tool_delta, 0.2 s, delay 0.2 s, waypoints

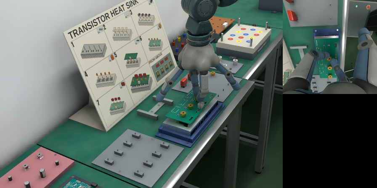R 124 580 948, 1 100 0, 17 0 -99, 9, tips 0 -14 157, 111 0 148, 0 14 156, -112 0 148. Camera 659, -3 51 86, 100 6 0

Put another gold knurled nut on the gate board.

R497500494500499472501t500500500i503500498m500500500r497500498
